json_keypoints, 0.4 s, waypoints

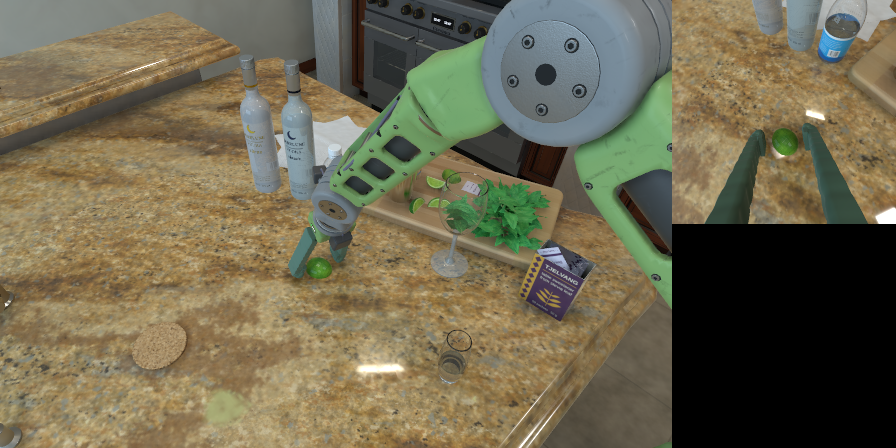R 798 -40 31, 41 -11 -91, -26 -96 0, 72. Camera 291 328 738, 55 -46 -70, -66 -75 -3
{"arm": {"points": [749.6, -26.3, 139.6, 810.4, 4.7, 30.8, 786.3, -83.8, 30.8]}}

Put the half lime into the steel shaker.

{"arm": {"points": [751.3, -26.9, 135.4, 809.2, -8.0, 26.8, 791.7, -72.4, 26.7]}}
